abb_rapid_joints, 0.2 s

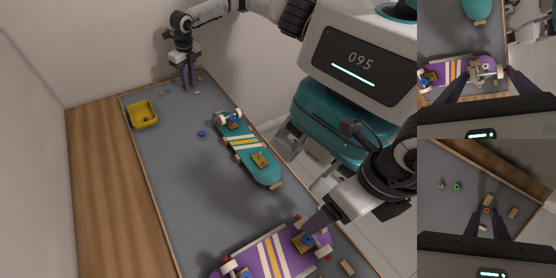R joints 115 107 -117 114 -98 90 -93, 285 -518 26, 0 0 -100, -98 -20 0, 27. L joints 96 48 -82 126 101 -98 -20, 344 172 143, 0 0 -100, -99 15 0, 104. Torso joints 305. Base. Camera 621 144 588, -33 -51 -79, -82 57 -2
T_ROB_R: MoveAbsJ [114.8,107.4,-117.5,114.0,-98.1,89.5,-93.2], vmax, fine, tool0;
T_ROB_R: g_MoveTo 26.8;
T_ROB_L: MoveAbsJ [96.1,48.3,-81.6,126.4,101.2,-98.0,-19.7], vmax, fine, tool0;
T_ROB_L: g_MoveTo 103.7;
Set_torso [305.1];
Set_base [0.0,0.0,0.0];

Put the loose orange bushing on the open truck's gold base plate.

T_ROB_R: MoveAbsJ [114.8,107.4,-117.5,114.0,-98.0,89.5,-93.2], vmax, fine, tool0;
T_ROB_R: g_MoveTo 0.0;
T_ROB_L: g_MoveTo 63.9;
Set_base [-0.2,0.0,0.0];
